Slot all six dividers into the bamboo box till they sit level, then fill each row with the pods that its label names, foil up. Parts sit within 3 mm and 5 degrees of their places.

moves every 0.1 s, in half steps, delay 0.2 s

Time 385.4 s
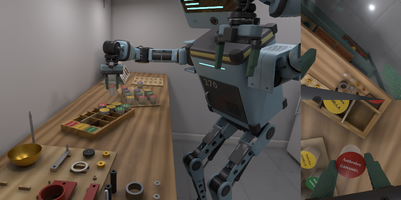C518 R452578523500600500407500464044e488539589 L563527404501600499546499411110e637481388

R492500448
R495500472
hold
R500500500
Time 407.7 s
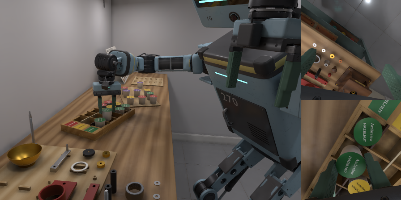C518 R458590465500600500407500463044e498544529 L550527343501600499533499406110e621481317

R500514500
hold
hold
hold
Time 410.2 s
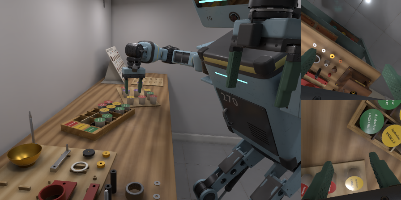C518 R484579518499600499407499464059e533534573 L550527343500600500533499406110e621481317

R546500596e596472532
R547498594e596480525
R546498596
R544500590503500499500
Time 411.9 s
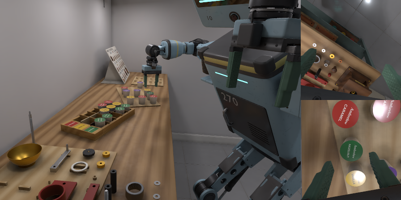C518 R506586564499600500407499464059e579523585 L550527343501600499533499406110e621481317

R500532500500498500500
R500516500
R500504500500500500500
hold
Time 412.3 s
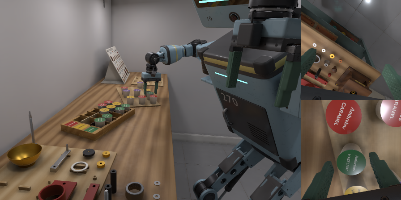C518 R506595564500600500407499464059e578523585 L550527343500600499533499406110e621481317

R500500500500500500483
hold
hold
hold
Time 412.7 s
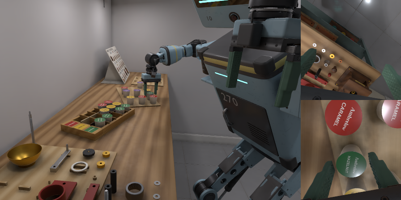C518 R506595564499600500407499464045e578523585 L550527343500600499533499406110e621481317

R500500500500500500497
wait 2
R500482500
R499460497
R496440491e506504501
R489432478
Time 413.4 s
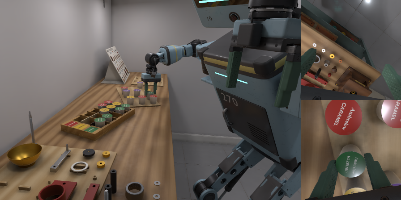C518 R506593564500600500407500464044e578522585 L550527343501600499533499406110e621481317

R474442452
R463460425
R456480410500502500500
R453494406
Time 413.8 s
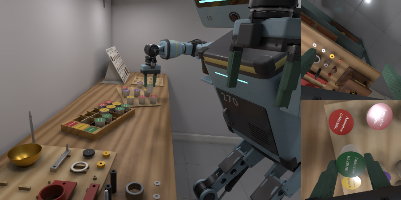C518 R502579556499600500407499464044e571524585 L550527343500600499533499406110e621481317

R453500406
R451502405
R451502405
R454502404
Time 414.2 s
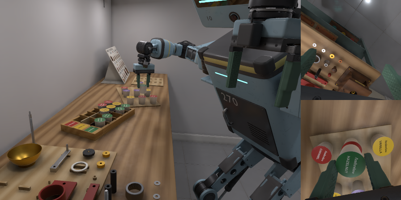C518 R493577538500600500407500464044e556527583 L550527343501600499533499406110e621481317

R454500404497500501500
R453500406e411520447
R453500406
R454500404
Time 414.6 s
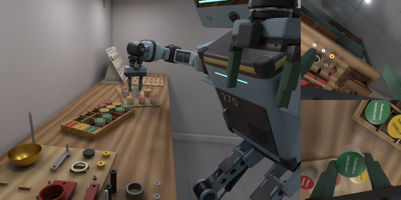C518 R482577515500600500407500464044e529535571 L550527343501600499533499406110e621481317

R454502404
R455502407
R458502414
R464502424
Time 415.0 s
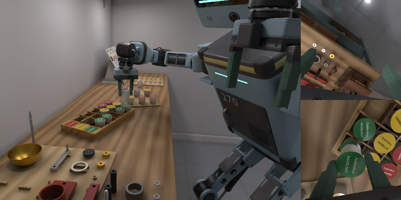C518 R472577494500600500407500464044e512538555 L550527343501600499533499406110e621481317

R470500438
R477500454
R488500475
hold
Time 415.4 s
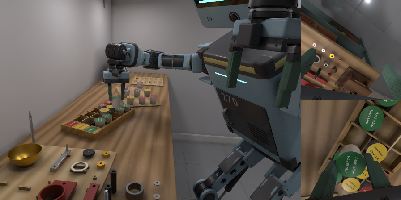C518 R464577479500600500407500464044e503540542 L550527343501600499533499406110e621481317

hold
hold
R500500500
R500514500
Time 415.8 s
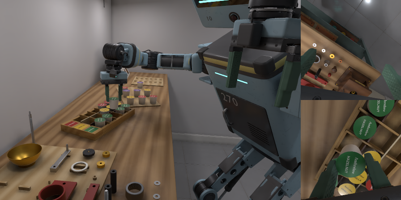C518 R463577477500600500407500464044e503540541 L550527343500600499533499406110e621481317

R500540500
R500560500
R500562500
R500550500
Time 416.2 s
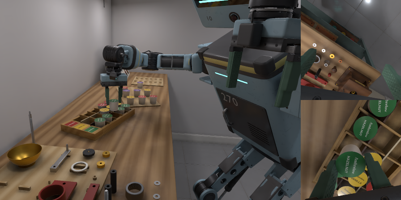C518 R463583477500600500407500464044e503543541 L550527343500600499533499406110e621481317

R500536500
R500522500
hold
hold
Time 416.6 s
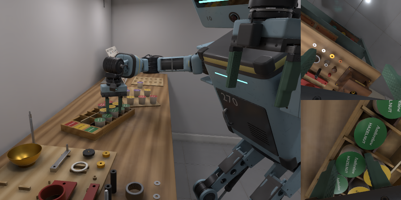C518 R463593477500600500407500464044e504546542 L550527343500600499533499406110e621481317

R500500500500500500515
hold
hold
hold
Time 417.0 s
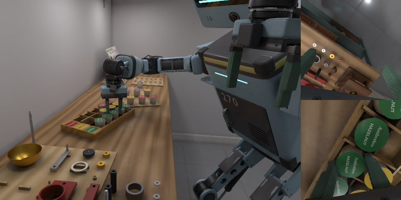C518 R463594477500600500407500464047e504546542 L550527343500600499533499406110e621481317

R500498500
R500482500
R502462501
R502446513
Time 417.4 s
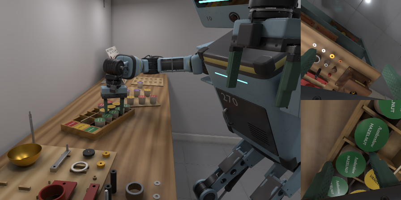C518 R463593477500600500407500464059e504546542 L550527343501600499533499406110e621481317

R507440529
R514450558
R519468583
R520484597
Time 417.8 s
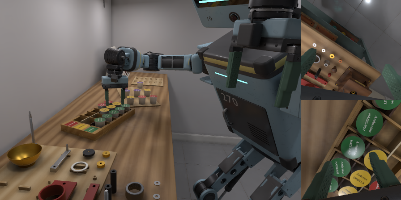C518 R465581484499600500407499464059e507541547 L550527343501600499533499406110e621481317

R522494601e560480574
R524500602
R522500601
R523500599501500498500
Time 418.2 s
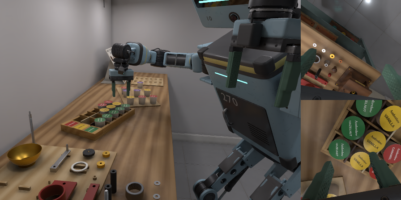C518 R469579502499600499407499464059e516538559 L550527343501600499533499406110e621481317

R523500599
R521500591
R520500581
R515500565
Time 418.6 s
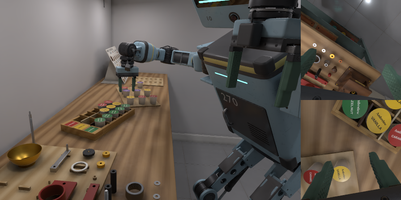C518 R474579524500600499407499464059e531535572 L550527343500600499533499406110e621481317

R512500550
R506500526
hold
R500500500
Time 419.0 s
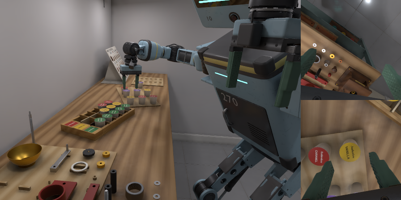C518 R477579537500600499407499464059e542532578 L550527343500600499533499406110e621481317

hold
R500504500
R500526500
R501548503
R501558503
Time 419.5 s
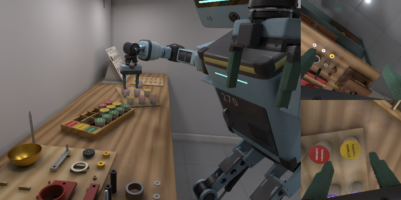C518 R477580537500600499407499464059e542532578 L550527343500600499533499406110e621481317

R501556503
R501544503
R499530502
R500516500
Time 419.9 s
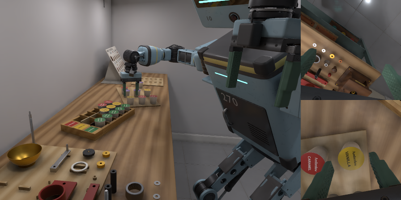C518 R477590538500600499407500464059e542533578 L550527343500600499533499406110e621481317

hold
hold
R500500500500500500483
hold
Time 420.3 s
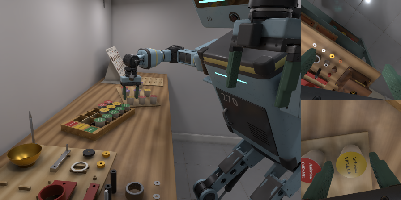C518 R477594538500600500407500464059e542533578 L550527343500600499533499406110e621481317

hold
hold
R500500500500500500497
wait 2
R500480500
R498458499
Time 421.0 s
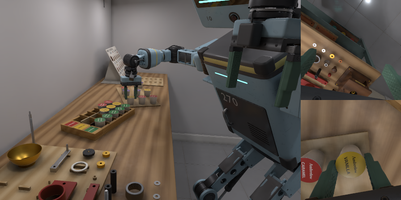C518 R477594538500600500407500464044e542533578 L550527343500600499533499406110e621481317

R496440491
R488432475
R477442446
R463460421e426514460
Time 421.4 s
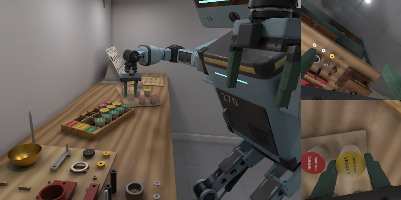C518 R477584537500600500407499464044e541533577 L550527343500600499533499406110e621481317

R455482407e417514448
R455496403
R456502401
R455500403
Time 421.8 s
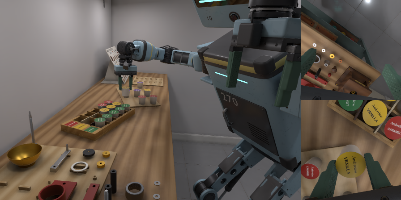C518 R469577519500600500407500464044e524536567 L550527343501600499533499406110e621481317

R455502403
R455502403
R456502401
R456502401
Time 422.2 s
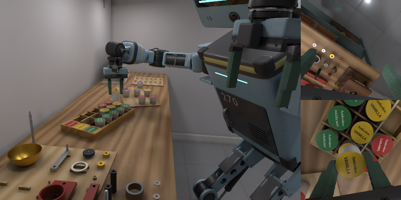C518 R459577498500600500407500464044e509539550 L550527343501600499533499406110e621481317

R457502404
R459502405
R460502410
R463502421
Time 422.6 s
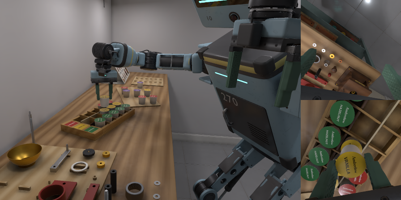C518 R449578477500600500407500464044e498540530 L550527343501600499533499406110e621481317

R471502436
R478500452
R488500475
R497500494
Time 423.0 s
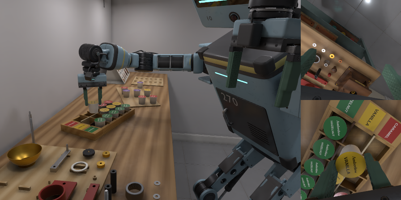C518 R442578460500600500407500464044e494538513 L550527343501600499533499406110e621481317

hold
hold
hold
hold
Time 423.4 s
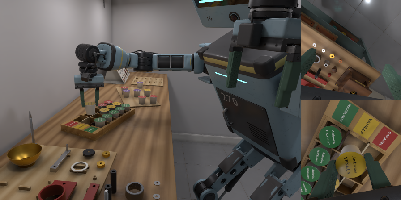C518 R441578459500600500407500464044e494538513 L550527343501600499533499406110e621481317

R497528501
R497554501
R497562501
R497554501497500501500
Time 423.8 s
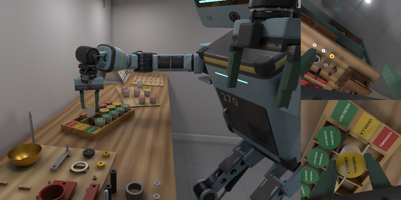C518 R441584459500600500407500464044e494541513 L550527343500600499533499406110e621481317

R498542499
R500530500
R500514500
hold
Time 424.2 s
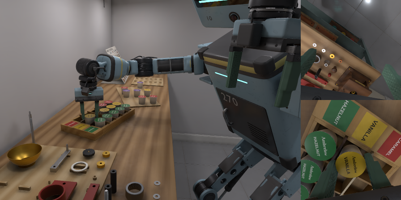C518 R440593459499600499407499464044e495545513 L550527343500600499533499406110e621481317

hold
R500500500500500500515
hold
hold
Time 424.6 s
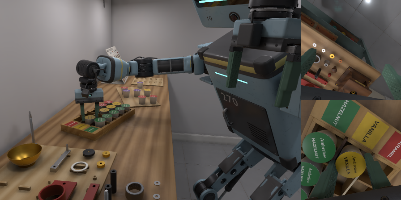C518 R440593459499600499407499464051e495545513 L550527343500600499533499406110e621481317

hold
R500490500
R500470500
R502450508
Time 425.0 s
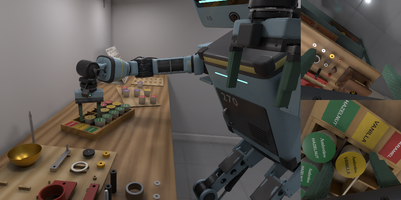C518 R440593459499600499407499464059e495545513 L550527343501600499533499406110e621481317

R510438524
R523442546
R536460572
R544480590
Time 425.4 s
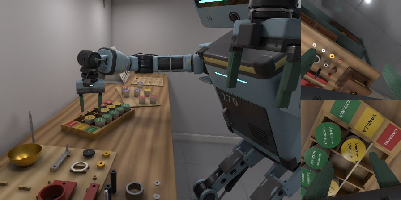C518 R442582462499600499407499464059e495541516 L550527343501600499533499406110e621481317

R546494596
R547498598e543494596
R549502597
R548500597
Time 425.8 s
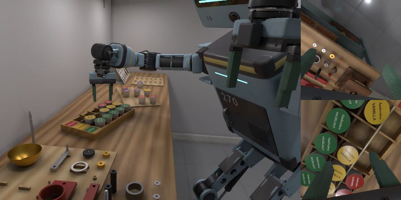C518 R451578481499600499407498464059e500540536 L550527343500600500533499406110e621481317

R548500597
R548500597
R548500597
R548500597503500499500
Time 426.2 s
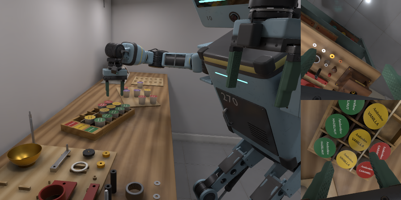C518 R462578503499600499407499464059e513539555 L550527343500600500533499406110e621481317

R548500597
R549500595
R548498597
R548498597
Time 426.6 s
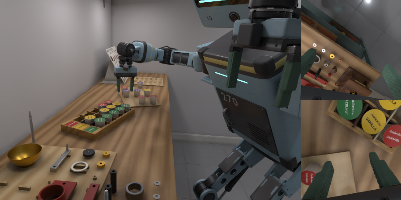C518 R473579523499600500407499464059e529535571 L550527343500600500533499406110e621481317

R548500597
R550500596
R549498597e582480522
R548498597
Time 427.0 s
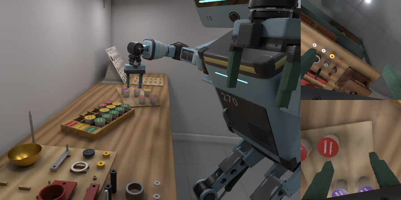C518 R483579545499600499407499464059e548529581 L550527343500600500533499406110e621481317

R549500595
R546500591501500498500
R543500585
R535500569
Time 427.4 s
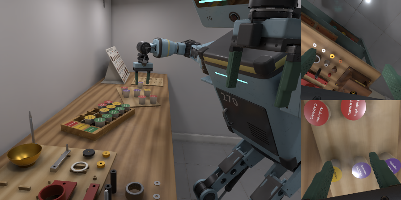C518 R494578566499600499407499464059e567524585 L550527343500600499533499406110e621481317

R527498556
R518498537
hold
hold
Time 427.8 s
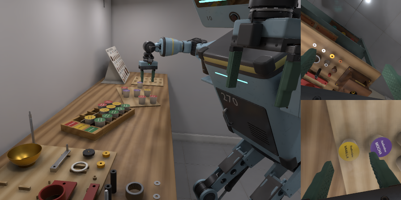C518 R501578580499600499407499464059e577521585 L550527343500600499533499406110e621481317

hold
R500500500
R500506500
R500528500e499512502
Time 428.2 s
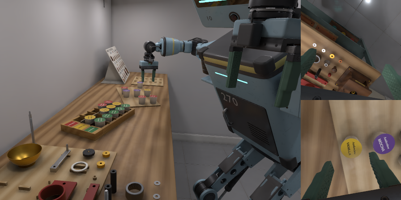C518 R501578581499600500407499464059e578521585 L550527343500600499533499406110e621481317

R498550499
R498558499
R500556500
R501544498
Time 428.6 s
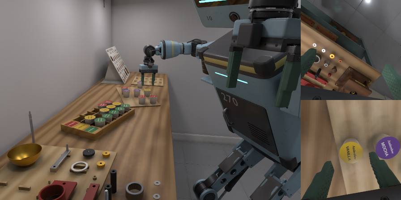C518 R501587580499600499407499464059e577522585 L550527343501600499533499406110e621481317

R500532500
R500516500
R500504500
hold
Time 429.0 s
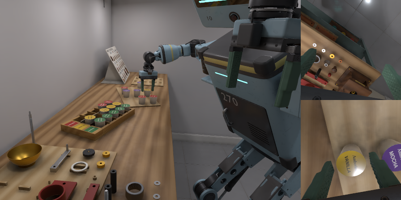C518 R501595580499600499406499465059e576523585 L550527343500600499533499406110e621481317

R500500500500498500483
hold
hold
R500500500500500500497
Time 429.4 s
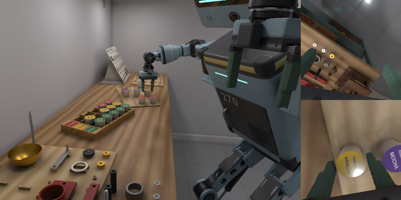C518 R501595580499600500407499464045e576523585 L550527343500600499533499406110e621481317

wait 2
R500480500
R499458497
R495440488e500502500
R488432475500502500500
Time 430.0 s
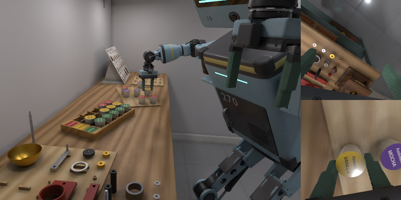C518 R501592580499600499407499464044e576522585 L550527343501600499533499406110e621481317

R473442449
R460460423
R452480408
R450496404
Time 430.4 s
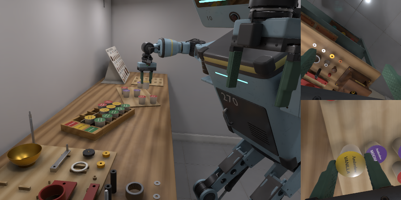C518 R497579572499600500407499464044e574522585 L550527343500600499533499406110e621481317

R450502404
R452502403
R451500403
R451500403
